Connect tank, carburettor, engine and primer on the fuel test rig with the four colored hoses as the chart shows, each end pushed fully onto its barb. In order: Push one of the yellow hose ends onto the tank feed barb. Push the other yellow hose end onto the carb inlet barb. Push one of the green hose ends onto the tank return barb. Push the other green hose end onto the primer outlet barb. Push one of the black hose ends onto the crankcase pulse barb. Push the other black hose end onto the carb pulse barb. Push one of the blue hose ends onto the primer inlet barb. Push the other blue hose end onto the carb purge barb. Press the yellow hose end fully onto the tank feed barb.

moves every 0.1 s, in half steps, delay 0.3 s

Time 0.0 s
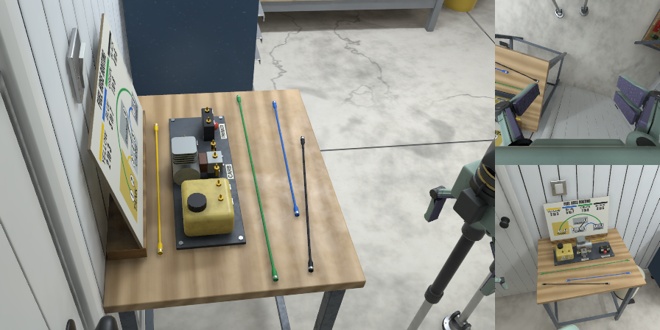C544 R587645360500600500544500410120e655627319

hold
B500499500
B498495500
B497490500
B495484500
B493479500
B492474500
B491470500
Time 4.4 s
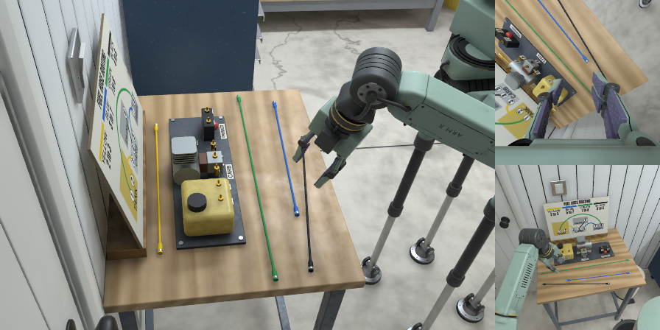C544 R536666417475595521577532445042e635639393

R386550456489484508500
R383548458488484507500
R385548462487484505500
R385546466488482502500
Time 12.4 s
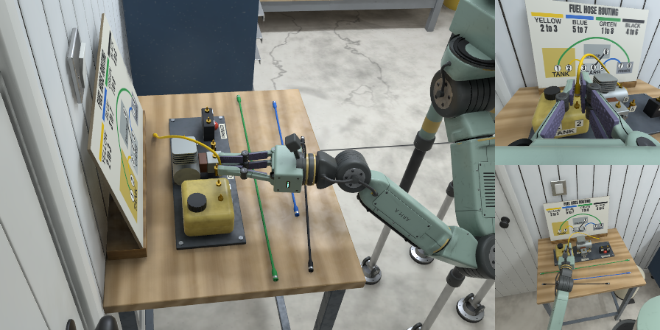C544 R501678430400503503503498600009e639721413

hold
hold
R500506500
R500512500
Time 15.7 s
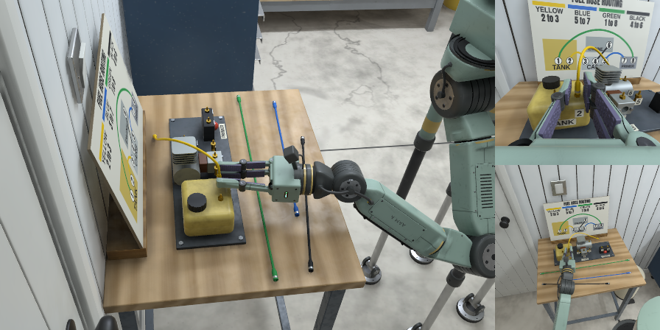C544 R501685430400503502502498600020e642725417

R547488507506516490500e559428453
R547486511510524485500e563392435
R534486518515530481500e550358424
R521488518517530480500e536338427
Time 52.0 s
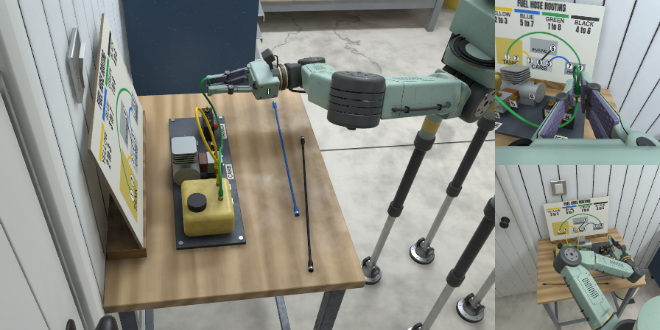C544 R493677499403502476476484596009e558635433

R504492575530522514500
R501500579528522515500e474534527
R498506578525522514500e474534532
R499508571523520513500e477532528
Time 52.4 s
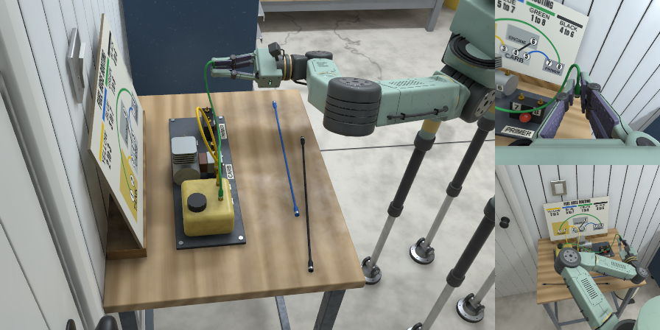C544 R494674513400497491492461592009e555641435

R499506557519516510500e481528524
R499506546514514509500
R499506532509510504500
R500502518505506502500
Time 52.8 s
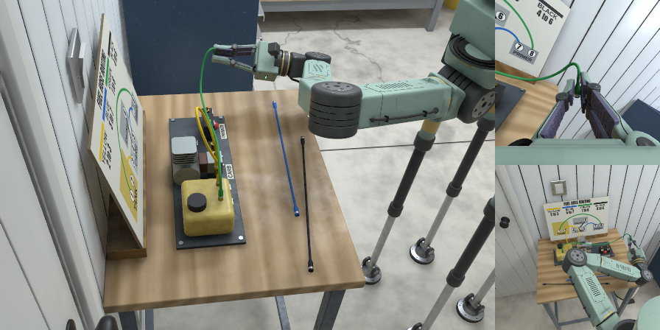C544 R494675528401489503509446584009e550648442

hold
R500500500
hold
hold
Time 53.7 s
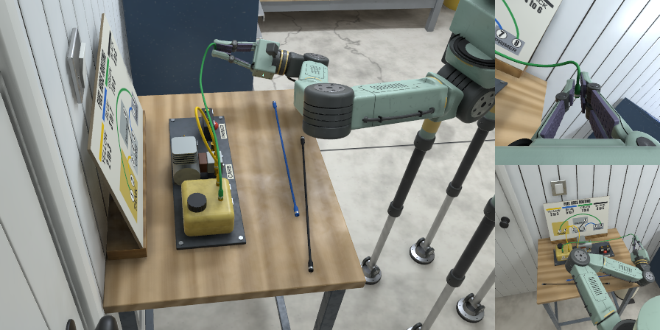C544 R493675532401487507513446583009e549649444

R492494493467488493500
R492492489463486490500e503454519
R492492484460486489500e506450520
R493492474462484488500
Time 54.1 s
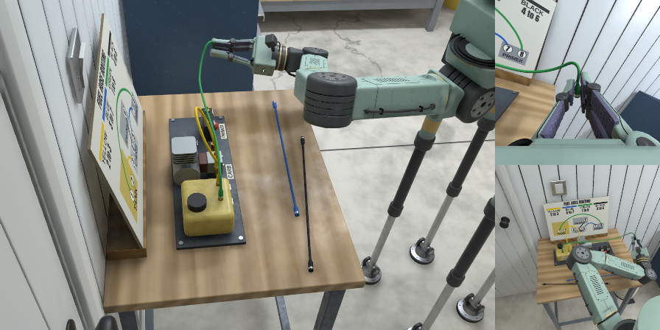C544 R492674531400493502504464593009e549643447

R493496465466482491500
R493496461471482493500
R493496461477484494500
R495498460484486495500
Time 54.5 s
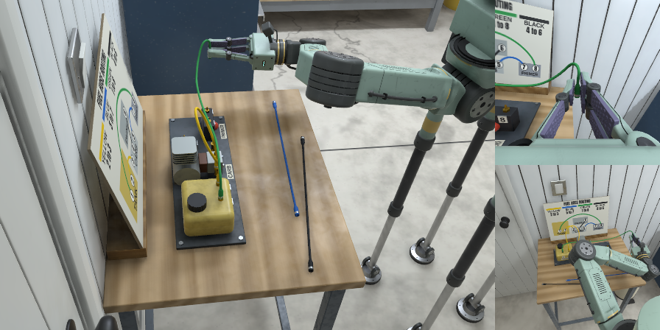C544 R491673526400500491491490599009e550634449

R497500461487488498500e506500486
R497500465490488498500e502514483
R498500474495490498500e499522485
R499500485
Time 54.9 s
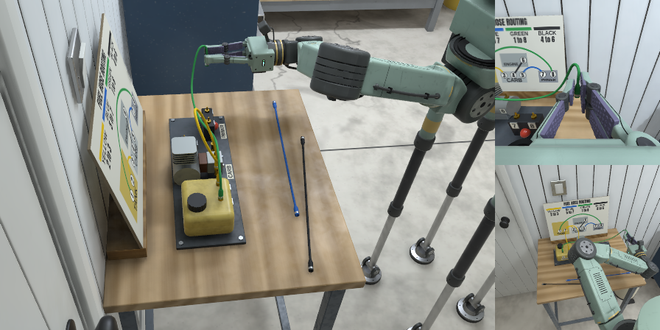C544 R489672517402501481481505598009e552631448

hold
R502500499498500501500
R500500500
hold
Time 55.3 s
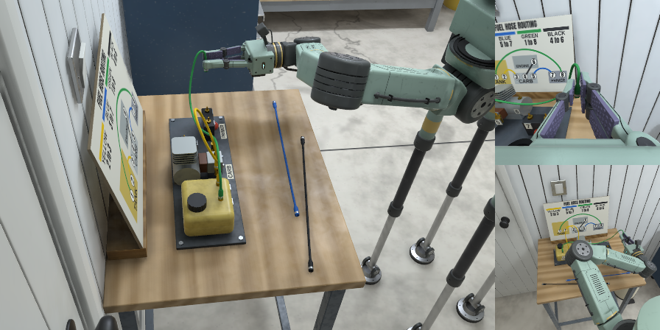C544 R489672513403501476477507597009e552634446

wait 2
R499504489503500501500
R499508476505500502500
R499514464507500501500
R501518459507500501500
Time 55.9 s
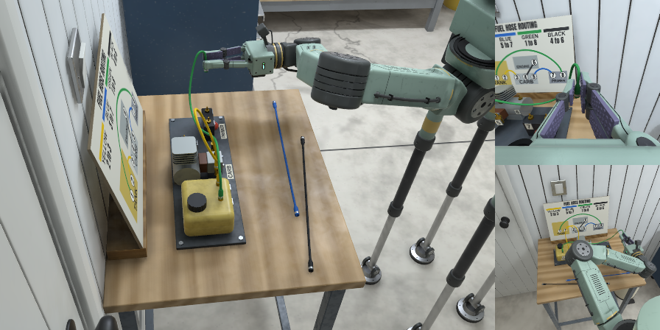C544 R489672513403501476477508597009e552634445

R502520456507500501500
R503522455507500501500
R505522454507500501500
R505520459505500502500
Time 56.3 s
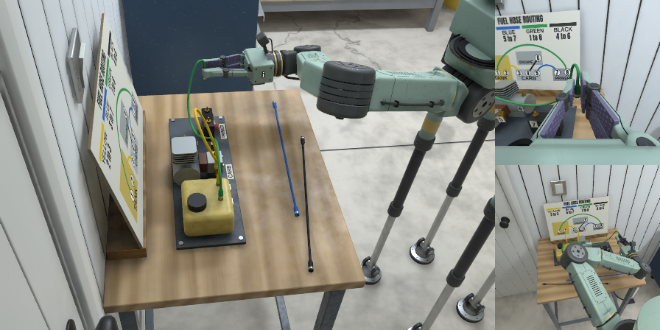C544 R489675505403501476476503597009e555636438

R507520467
R507516478503500501500
R505508488
hold
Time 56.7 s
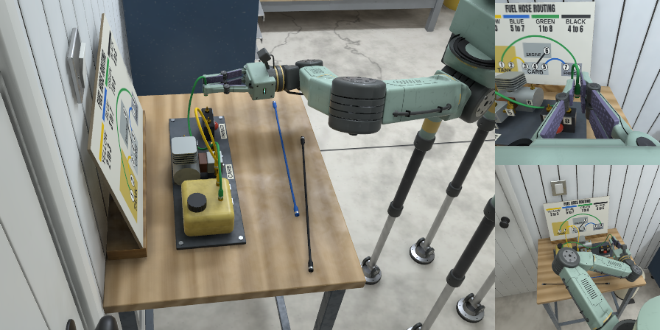C544 R490680496403501477477498597009e559638430

hold
hold
hold
R499506498503500501500
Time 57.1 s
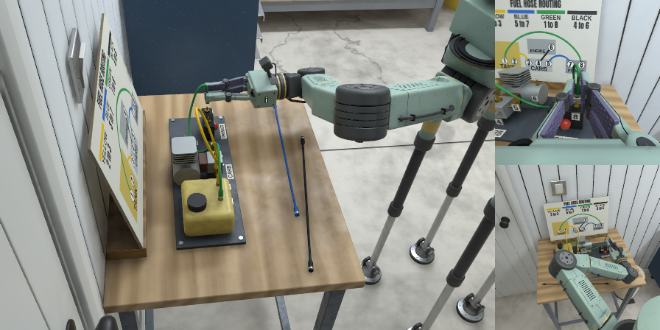C544 R491681494403502477477497597009e560638429

R499512498
R499514498
R500510500
R503510501e496502505
R502512499502500499500e497502506
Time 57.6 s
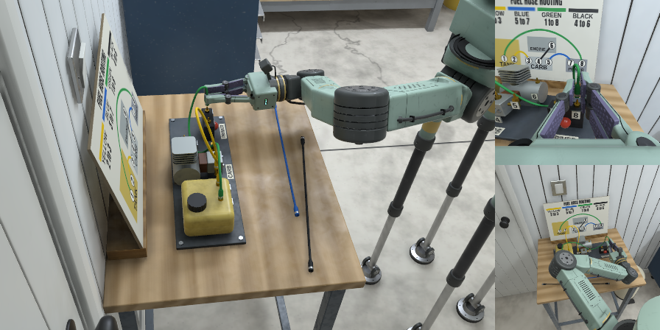C544 R491683494403501477477496597009e560640429

R500512500
R499512498
hold
hold
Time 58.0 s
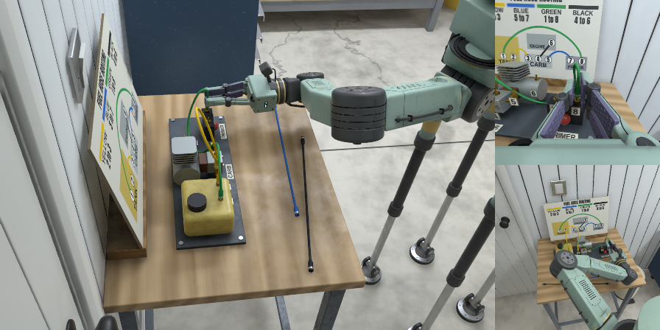C544 R491685494403501477477495597009e559640430

hold
R499514498
R500522500
R499524498
R499524498
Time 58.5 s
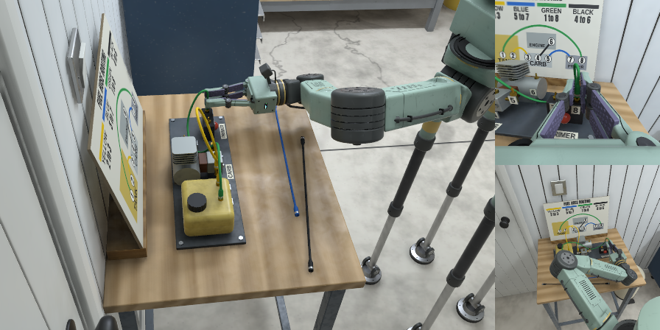C544 R491686494403501477477495597009e559641430

hold
hold
R502512499
R502506499
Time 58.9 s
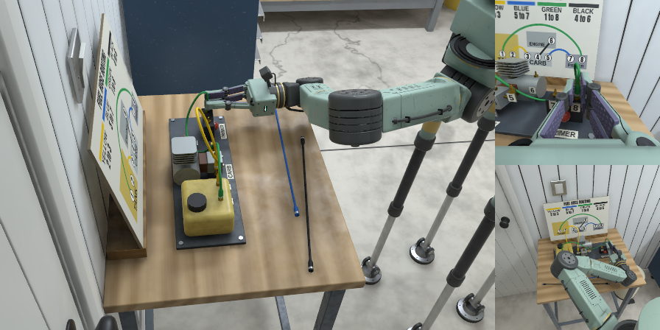C544 R491688494403499477477495597010e558643430

R502504499
hold
hold
R502504499499500498515
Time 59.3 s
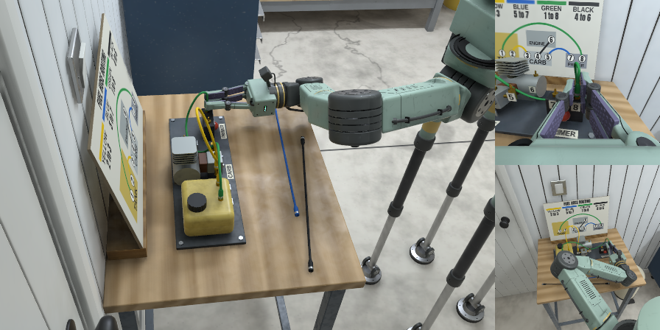C544 R491688494403501477477495597009e558642430

R502504499499500498511
hold
hold
R507498501502498499500
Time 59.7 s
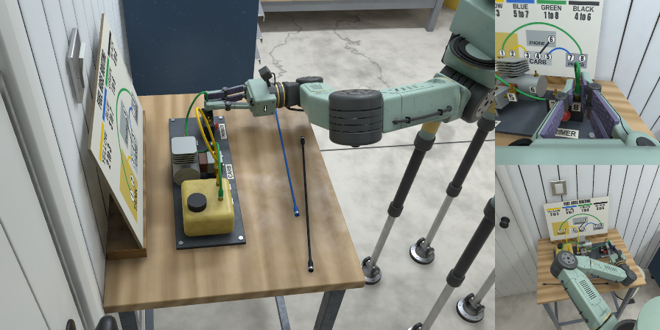C544 R491688494403501477477495597017e558642430

R520496503504498498500
R537494505511496492506
R554494503524488481500
R558496499535482472500
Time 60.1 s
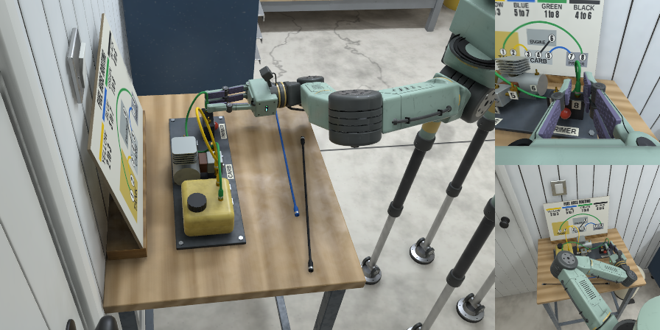C544 R493688494403502476476495597020e558643430

R552498495543478466500e510536476
R544502488547474464500e512512480
R541504487548470463500e513482486
R542506485550468462500e522460486
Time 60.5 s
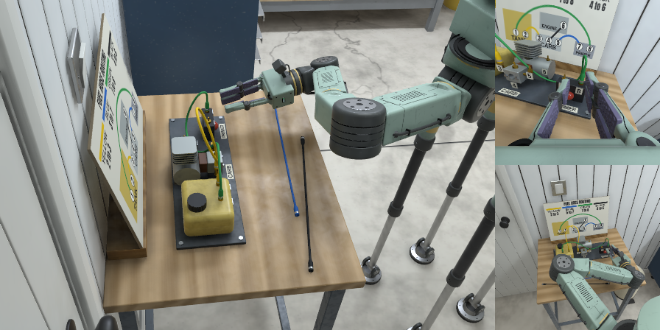C544 R504687494409527469463478590026e560648426

R545508483551466459500e532454479
R552510479547464457500e540452472
R565512477542462455500e546454467
R577512475539462454500e548474463
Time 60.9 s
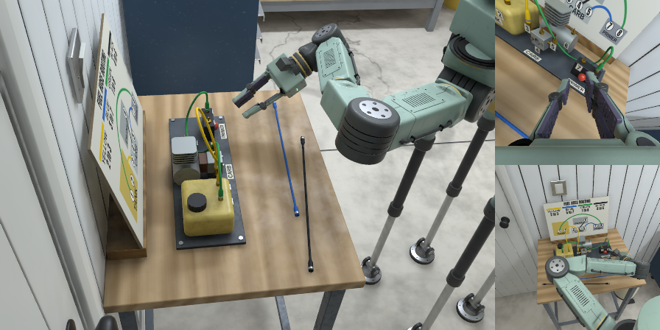C544 R514688491428561467437463568026e565642422

R591510472538462453500e556484457
R591508472538462453500e559506448
R584506478540462456500e556532448
R569508484537464460500e547548452
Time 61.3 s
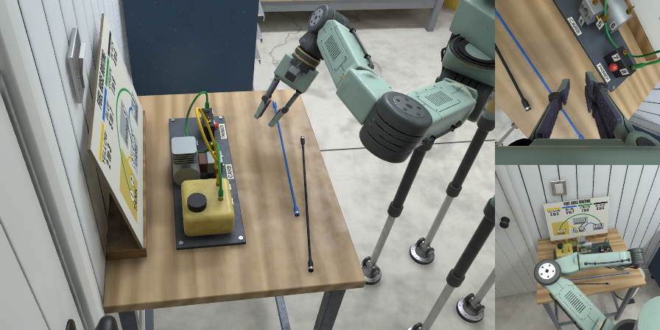C544 R530691486461588474411472537026e575636414

R552510488531472465500e539546463
R534514491523480474500
R518518495514488484500
R509518500
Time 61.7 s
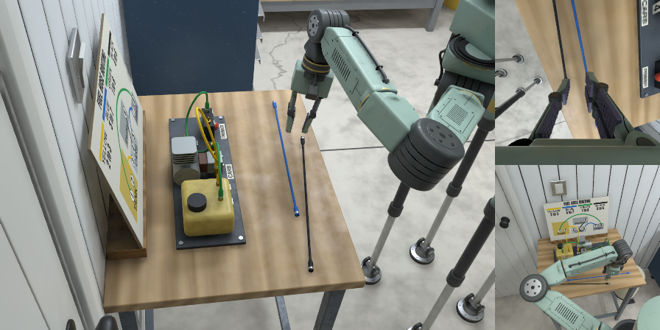C544 R545692482492600494401493509026e586644404

R504510500501498497500
hold
hold
hold
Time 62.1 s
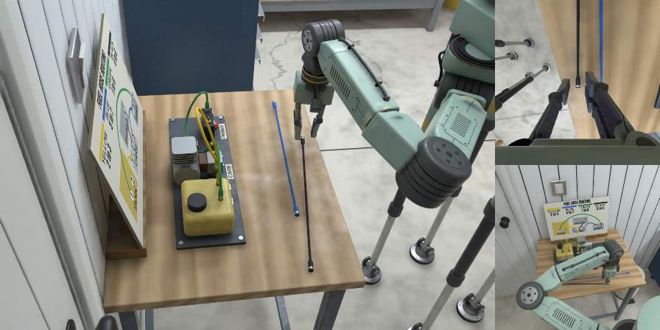C544 R548695482500600500400500504026e588648402

hold
R497512499
R496524500
R496532500
R498534501
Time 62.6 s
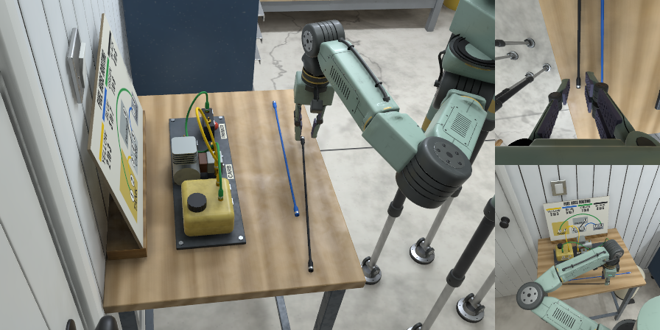C544 R547696481500600500400500503026e588648402

R500528500502500499500
R500518500
hold
R500502500
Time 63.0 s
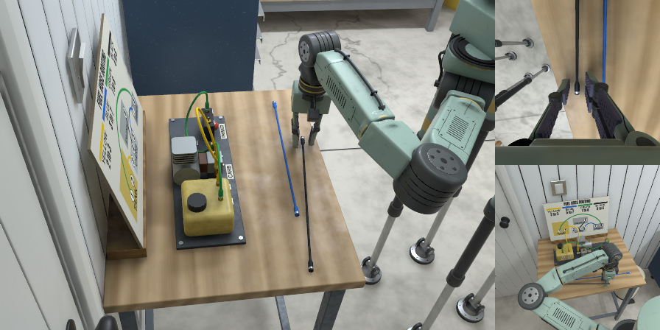C544 R547703482500600500400500503026e588652401

R500500500498500501474
hold
R500500500500500500500
hold
